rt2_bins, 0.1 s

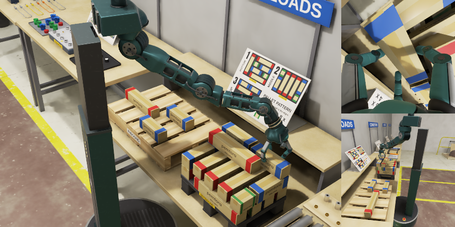R 589 -364 282, -2 -1 -100, -72 69 1, 76, tips 0 -42 151, 46 26 153, -39 23 151. Base. Camera -315 -1627 1520, 27 78 -56, 95 -33 -1

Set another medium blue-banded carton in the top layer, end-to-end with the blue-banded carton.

0 128 128 137 128 128 128 125 128 128 128 128 128 128 128 128 128 128 128 128
